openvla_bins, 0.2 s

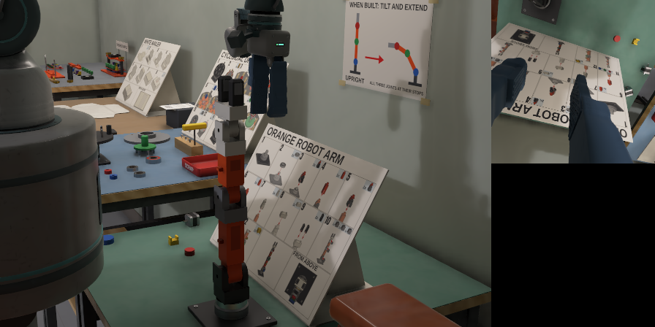R 28 -106 1200, -4 97 26, -47 -25 85, 54. Base. Camera 567, 0 -96 -27

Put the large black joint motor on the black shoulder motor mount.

138 126 138 128 106 122 152 128 128 128
